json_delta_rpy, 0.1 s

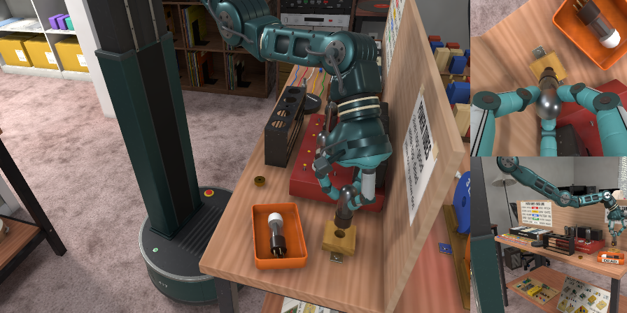R 637 -255 132, 0 0 -100, -68 74 0, 24, tips 0 -20 151, 17 10 151, -18 10 152. Camera 712 -711 558, -45 65 -61, 85 53 -6

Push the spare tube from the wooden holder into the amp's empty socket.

{"arm": {"position": {"x": -0.1, "y": 0.0, "z": 9.0}, "grip": 0.06}}
